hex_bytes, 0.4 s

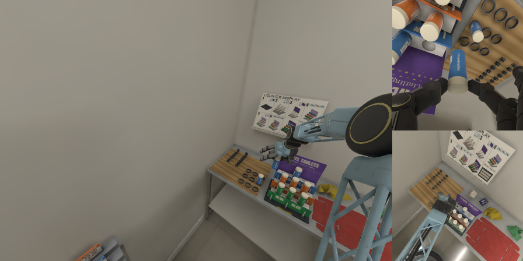R 551 569 697, 12 89 44, -96 -1 29, 28, tips 0 -27 176, 30 98 175, 0 25 178, -30 100 174. Base. Camera 854, 0 46 89, 100 0 0

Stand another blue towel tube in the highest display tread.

9923BC4D08038027E5E908008008008007E28038008008008007CF818800800800
